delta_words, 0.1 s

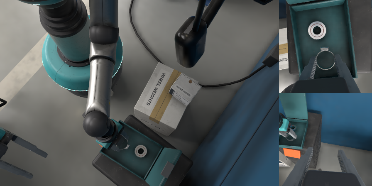R -278 739 -3, 62 68 -39, -53 -1 -85, 52. L -63 920 66, 22 97 -14, -56 1 -83, 38. Camera 1473, 0 97 25, 100 0 0

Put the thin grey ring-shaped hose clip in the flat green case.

R right 0 L down 17 away 2 tipaway 0 close 8
